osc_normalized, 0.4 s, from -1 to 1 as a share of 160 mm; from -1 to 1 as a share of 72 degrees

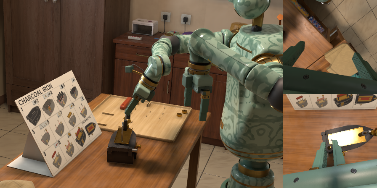R 521 91 991, 48 -3 -88, -8 -100 -1, 14. L 315 363 1117, 0 -1 -100, -30 96 -1, 110. Base. Camera 499 1714 1635, -1 -94 -33, -100 -1 6

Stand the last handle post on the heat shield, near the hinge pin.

[0.076, -0.016, -0.031, -0.003, -0.006, 0.000, 0.87, 0.000, 0.000, 0.000, 0.000, 0.000, 0.000, -1.00, 0.000, 0.000, 0.000]
